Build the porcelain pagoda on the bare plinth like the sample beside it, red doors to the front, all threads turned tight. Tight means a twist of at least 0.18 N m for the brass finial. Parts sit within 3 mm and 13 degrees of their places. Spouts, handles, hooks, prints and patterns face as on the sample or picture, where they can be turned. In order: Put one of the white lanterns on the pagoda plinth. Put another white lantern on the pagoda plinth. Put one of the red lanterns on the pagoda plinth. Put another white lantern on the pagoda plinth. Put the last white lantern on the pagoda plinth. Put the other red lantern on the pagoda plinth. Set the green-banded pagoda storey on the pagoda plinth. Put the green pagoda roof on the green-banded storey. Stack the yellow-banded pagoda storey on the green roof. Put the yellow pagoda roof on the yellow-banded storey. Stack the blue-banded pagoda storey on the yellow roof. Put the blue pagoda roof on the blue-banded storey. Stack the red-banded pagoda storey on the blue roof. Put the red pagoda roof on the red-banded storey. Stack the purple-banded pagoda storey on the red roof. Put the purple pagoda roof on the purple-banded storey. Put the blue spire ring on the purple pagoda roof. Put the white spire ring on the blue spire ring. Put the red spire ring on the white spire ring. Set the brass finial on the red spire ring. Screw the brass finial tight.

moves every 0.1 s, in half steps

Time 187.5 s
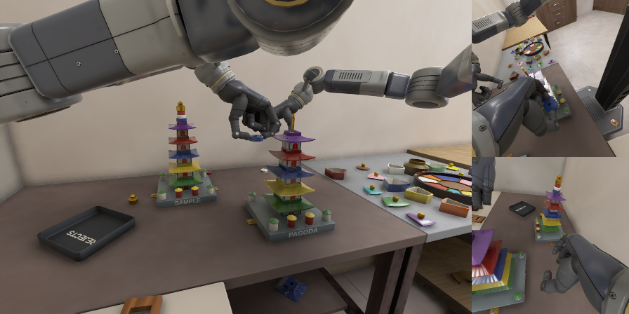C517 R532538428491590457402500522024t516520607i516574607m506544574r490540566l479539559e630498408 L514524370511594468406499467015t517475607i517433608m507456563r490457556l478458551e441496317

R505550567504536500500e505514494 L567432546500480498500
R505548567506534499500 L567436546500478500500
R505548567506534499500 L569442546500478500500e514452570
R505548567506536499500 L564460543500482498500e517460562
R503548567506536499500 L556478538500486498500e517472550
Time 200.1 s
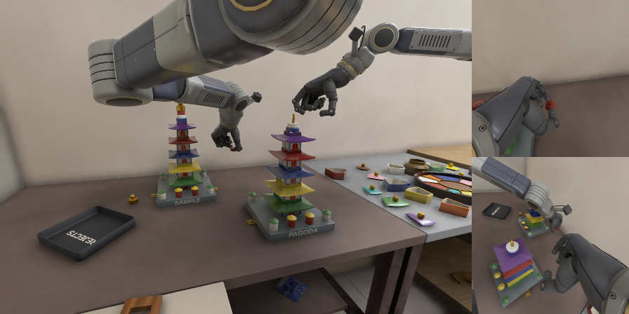C517 R553518407479594473421500561024t516520606i517574607m506544573r490541564l479539558e662475396 L500551443527594520558501418009t518471607i518438608m507456563r490459557l478459551e453494350

R571542568m500500501r500500502 L563444441498536498500e478470479
R569540566l500500501 L559444438500536498500e480468480
R564536561 L555444436500534500500e480468478
R557532552 L552444433500534500500e482466478
R540524537 L546446429498534498500e481462474
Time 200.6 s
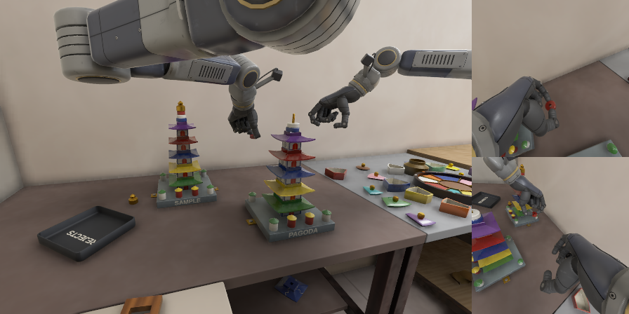C517 R571529424479594473421500561024t516520606i517574607m506544574r490541566l478539559e671487386 L516535425532594510528501404010t518471607i518438608m507455562r490457556l478459551e447486343

R524514521 L544444426498536498500
R509506509 L540444426500536500500
R502500502 L539446424500534500500
Re496500504 L537446424498534500500e487470470
Re498502502 L537444424498534498500e489470473
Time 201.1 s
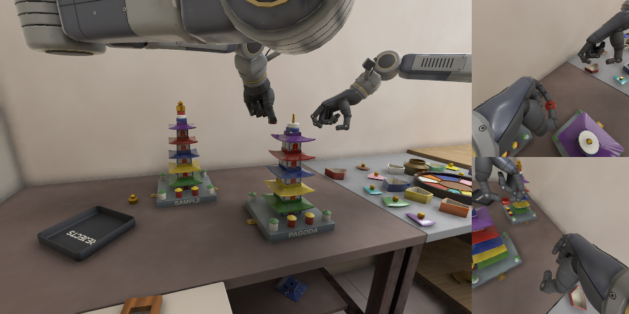C517 R573530426479594473421500561024t516520606i517574607m506544574r490541566l478539559e671489385 L526522407533594500498500400010t518471607i518438608m507455562r490457556l478459551e443477335

L537446424500532498500e493474475
L536450428500532500500
L531458439498528500500
L523472452498522500500
L515492470500514498500
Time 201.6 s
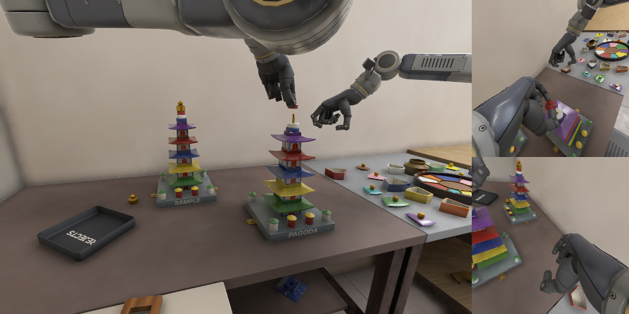C517 R573530426479594473421500561024t516520606i517574607m506544574r490541566l478539559e671489385 L535510389532594490471500404010t518471607i518438608m507455562r490457556l478459551e442472331

L508506485
L503508492498502500500
hold
hold
hold
L496504500
